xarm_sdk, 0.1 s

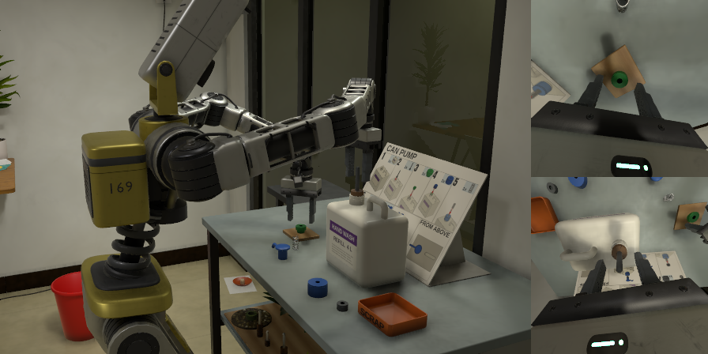R 528 24 247, 0 0 -100, -15 99 0, 52. L 493 276 57, 0 0 -100, -71 70 0, 56. Base. Camera -209 -1184 612, 36 90 -26, 93 -38 -1
right.set_servo_cartesian([528.5, 23.7, 247.5, 180.0, -0.2, -171.3])
right.set_gripper_position(399)
left.set_servo_cartesian([493.0, 276.2, 57.3, -179.9, 0.1, -134.7])
left.set_gripper_position(433)
base.move(0.0, 0.0, 0.0)

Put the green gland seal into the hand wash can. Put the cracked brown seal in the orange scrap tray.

right.set_servo_cartesian([528.4, 22.7, 222.5, 180.0, -0.2, -171.3])
left.set_servo_cartesian([494.1, 277.1, 45.3, -179.9, 0.1, -134.7])
